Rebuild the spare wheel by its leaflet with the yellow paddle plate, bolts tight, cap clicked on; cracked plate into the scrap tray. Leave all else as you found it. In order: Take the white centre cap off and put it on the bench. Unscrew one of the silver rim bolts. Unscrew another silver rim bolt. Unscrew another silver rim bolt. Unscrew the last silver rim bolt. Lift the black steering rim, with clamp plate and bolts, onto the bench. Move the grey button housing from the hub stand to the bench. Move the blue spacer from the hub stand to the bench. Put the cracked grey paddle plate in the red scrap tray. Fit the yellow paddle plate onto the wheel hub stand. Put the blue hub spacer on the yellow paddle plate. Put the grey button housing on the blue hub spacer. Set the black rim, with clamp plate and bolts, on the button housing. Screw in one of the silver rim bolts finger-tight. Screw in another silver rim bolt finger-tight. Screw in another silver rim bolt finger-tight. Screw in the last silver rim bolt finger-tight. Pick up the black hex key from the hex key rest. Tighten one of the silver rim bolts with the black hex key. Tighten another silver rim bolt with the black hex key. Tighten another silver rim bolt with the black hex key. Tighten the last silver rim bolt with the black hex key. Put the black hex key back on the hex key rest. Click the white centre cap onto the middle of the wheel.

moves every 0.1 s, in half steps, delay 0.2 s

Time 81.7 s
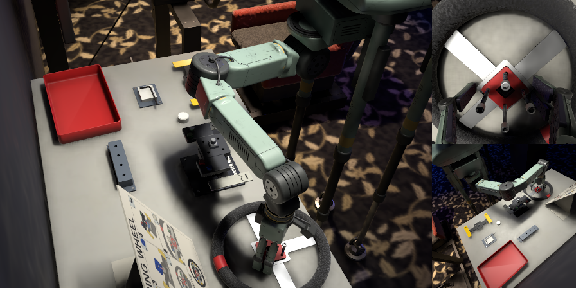C546 R544746406500600500457500410097e503683487

hold
hold
R500494500
R500468503
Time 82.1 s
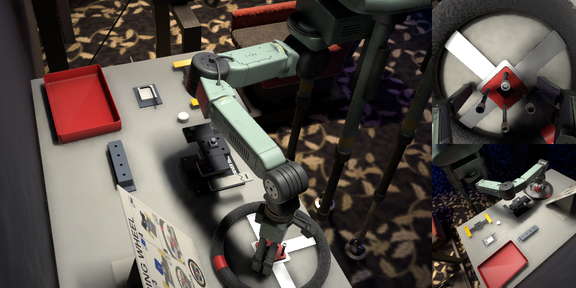C546 R544746406500600500457500410108e503683487

R500438503
R500414500
R498402504501502501500
R489402518501506501500
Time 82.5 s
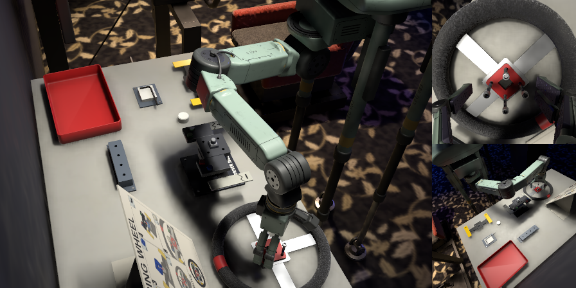C546 R544734406500600500457500410108e504677488

R477416537500514500478
R462444562500524500500
R453470581500530500500
R449484590500532500500
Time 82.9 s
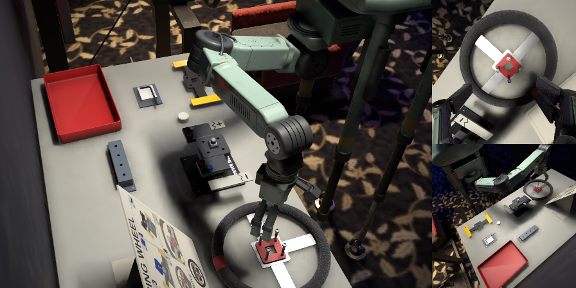C546 R539716414500600500448499414105e502668496

R448488591501534499500
R449490590501532499500
R446492593503534500500e468510592
R448490591503534500500e471524586
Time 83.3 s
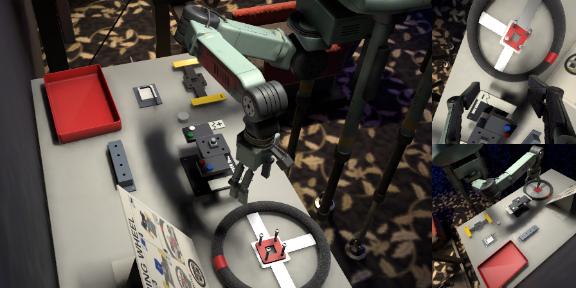C546 R528713434500600499429499430086e494664517

R447492590501534499500
R448492588501532499500
R450492587503532500500
R456496579503528500500
